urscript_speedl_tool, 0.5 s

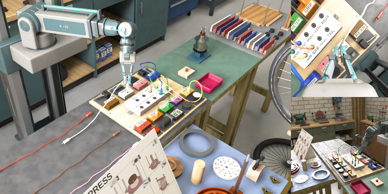R -43 868 1171, 2 90 -44, -100 0 -5, 5. Camera 960, 3 63 77, 100 -5 0

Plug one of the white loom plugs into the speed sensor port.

speedl(in_tool([-0.008, -0.002, 0.008, -0.02, 0.01, -0.01]), a=5)
rq_move(255)
